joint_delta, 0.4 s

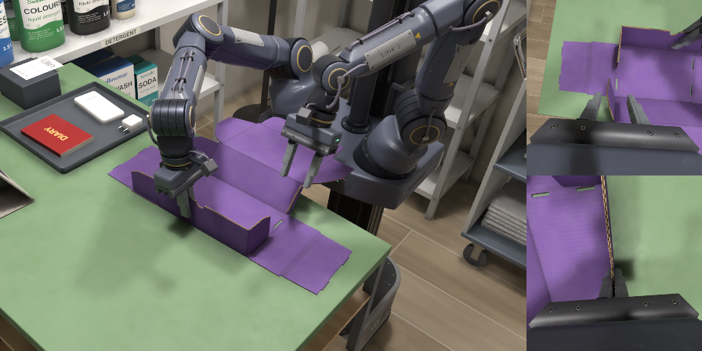R joints -1 64 43 50 -48 85 -59, 613 -40 40, -4 14 -99, 100 6 -3, 3. L joints -47 15 -23 111 -31 47 45, 445 111 118, 38 2 -92, 6 -100 1, 46. Torso joints 461. Base. Camera 1268 600 881, -64 -44 -63, -62 78 8

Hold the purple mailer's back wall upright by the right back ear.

R502502498506498494505497 L548586486527487374513500
